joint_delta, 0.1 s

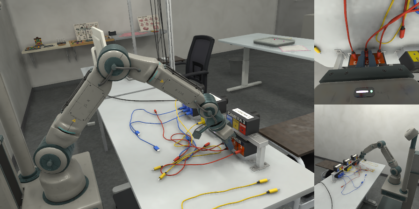R joints 16 35 3 94 11 25 -24, 688 -126 49, 45 1 -89, -2 100 0, 10. Torso joints 344. Base. Camera 166 -804 609, 30 87 -40, 93 -37 -9

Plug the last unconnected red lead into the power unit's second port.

R497508498486499506503490 B500500500
